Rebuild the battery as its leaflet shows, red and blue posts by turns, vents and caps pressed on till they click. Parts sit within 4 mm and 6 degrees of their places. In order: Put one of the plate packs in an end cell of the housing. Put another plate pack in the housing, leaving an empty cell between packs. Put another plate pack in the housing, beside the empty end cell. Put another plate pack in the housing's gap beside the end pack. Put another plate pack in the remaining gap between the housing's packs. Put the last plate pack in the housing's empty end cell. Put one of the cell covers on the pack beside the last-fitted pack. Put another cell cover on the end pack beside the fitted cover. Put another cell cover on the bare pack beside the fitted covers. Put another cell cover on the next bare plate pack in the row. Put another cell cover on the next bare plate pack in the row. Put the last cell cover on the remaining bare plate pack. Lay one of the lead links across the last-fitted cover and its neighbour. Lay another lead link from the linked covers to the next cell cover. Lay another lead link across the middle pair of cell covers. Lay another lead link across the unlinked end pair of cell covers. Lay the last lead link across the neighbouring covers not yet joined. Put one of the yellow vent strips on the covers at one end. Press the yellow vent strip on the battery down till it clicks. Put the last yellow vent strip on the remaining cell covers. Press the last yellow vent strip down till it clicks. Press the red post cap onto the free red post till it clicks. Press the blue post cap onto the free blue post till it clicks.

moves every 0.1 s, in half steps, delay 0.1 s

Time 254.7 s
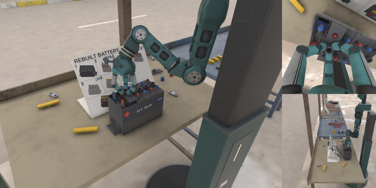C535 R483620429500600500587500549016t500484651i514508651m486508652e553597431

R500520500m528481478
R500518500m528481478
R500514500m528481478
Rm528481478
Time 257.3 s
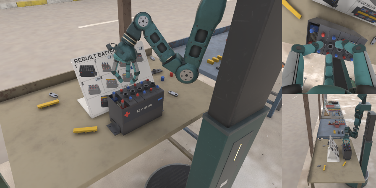C535 R485608440500600500592500539037t500474652i523513652m476514653e547596434

R518474603499532502500
R519478605501532503500
R519482605503532503500
R520482603503534503500
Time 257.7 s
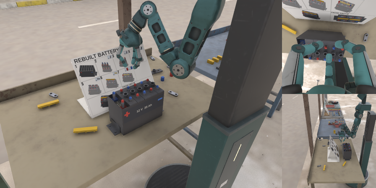C535 R488602463497600499599503517035t500474652i523513653m477513652e543595440

R520482603503534503500
R520480603503532503500
R521478602503530503500
R523478602502530501500
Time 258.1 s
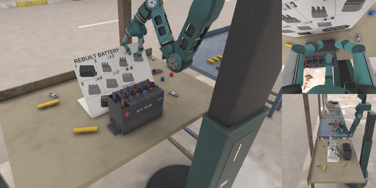C535 R493598485494600501600506492035t500474652i523513653m477513652e541593450

R525478601502530501500
R528476600502530501500
R531478599501528498500
R533482600501528498500
